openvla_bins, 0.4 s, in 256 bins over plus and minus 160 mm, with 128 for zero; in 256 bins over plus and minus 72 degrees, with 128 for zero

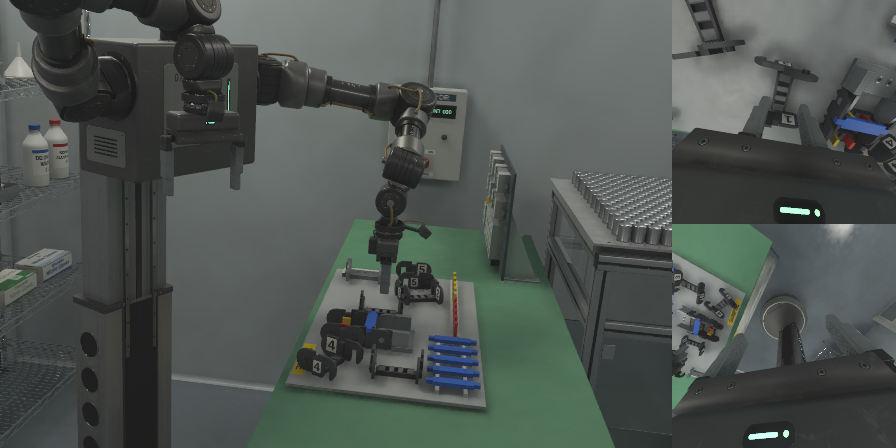R -221 -65 1269, -5 96 26, -81 11 -58, 110. L 116 144 1805, -6 97 25, -12 25 -96, 40. Base. Camera 687, 6 -96 -26

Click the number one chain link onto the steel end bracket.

128 128 128 128 128 128 255 126 131 132 128 128 128 92 128 128 128
